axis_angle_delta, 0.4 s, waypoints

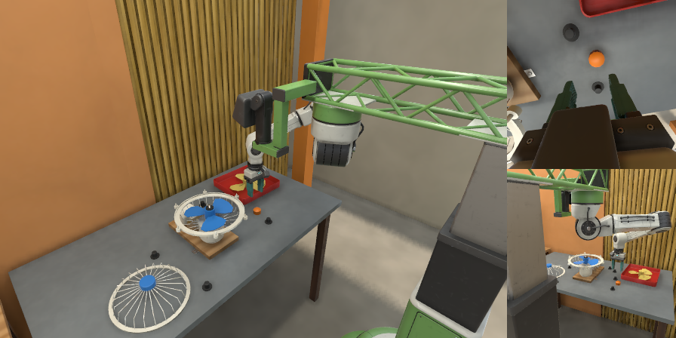R 718 -48 130, 0 1 -100, -5 -100 -1, 52. Base. Camera -91 765 873, 62 -62 -48, -71 -71 -1

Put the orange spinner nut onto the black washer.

position: 0.0 -1.2 -8.1; rotation: -0.09 -0.11 -0.99 3.2
base: 0.0 0.0 0.0
